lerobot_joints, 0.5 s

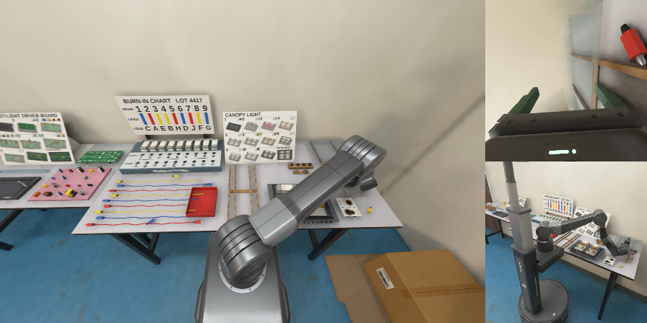R joints 59 79 60 -73 -63 -51, 601 -572 67, 98 2 -18, -18 0 -98, 110. Torso joints 465. Base. Head 0 45. Camera -87 -3 709, 71 0 -71, 0 -100 0
{"j1.pos": 59.2, "j2.pos": 79.4, "j3.pos": 59.9, "j4.pos": -73.4, "j5.pos": -63.2, "j6.pos": -50.6, "grip.pos": 100, "t1.pos": 465.0, "forward.pos": 0.0, "left.pos": 0.0, "turn_left.pos": 0.0, "pan.pos": -0.1, "tilt.pos": 44.9}

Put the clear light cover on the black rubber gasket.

{"j1.pos": 59.1, "j2.pos": 79.4, "j3.pos": 60.0, "j4.pos": -73.4, "j5.pos": -63.0, "j6.pos": -50.9, "grip.pos": 27, "t1.pos": 465.0, "forward.pos": 0.0, "left.pos": 0.2, "turn_left.pos": 0.0, "pan.pos": -0.1, "tilt.pos": 44.9}
